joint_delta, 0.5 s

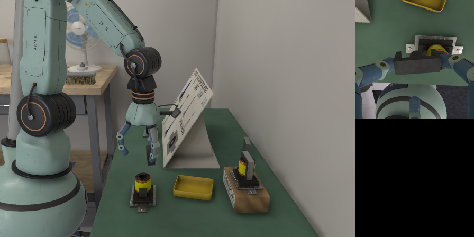R joints 49 -12 138 14 47 91, 172 -189 124, 1 3 -100, -85 -53 -2, 72, tips 0 -37 146, 38 22 148, -44 26 146. Torso joints 149. Base. Camera -166 -859 501, 52 78 -35, 83 -55 3

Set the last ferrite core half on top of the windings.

R585528521509464446485t500512497i489485497m500500500 B500500500
